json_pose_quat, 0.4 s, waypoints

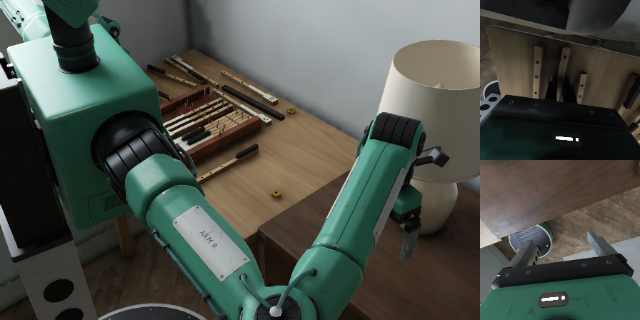R 416 -478 1058, 0 0 -100, 0 -100 0, 110. L 308 747 802, 0 0 -100, 98 19 0, 11. Base. Camera -146 -1037 1824, 36 71 -61, 87 -49 -5
{"right": {"position": [0.416, -0.478, 1.058], "rotation": [0.000, 1.000, 0.000, -0.001], "gripper": 0.110}, "left": {"position": [0.308, 0.747, 0.802], "rotation": [0.000, 0.638, 0.770, 0.001], "gripper": 0.011}, "base": [0.000, 0.000, 0.000]}

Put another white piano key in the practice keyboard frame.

{"right": {"position": [0.416, -0.479, 1.058], "rotation": [0.000, 1.000, 0.000, -0.002]}, "left": {"position": [0.313, 0.739, 0.866], "rotation": [-0.002, 0.637, 0.770, -0.001], "gripper": 0.000}, "base": [0.000, 0.000, -0.001]}
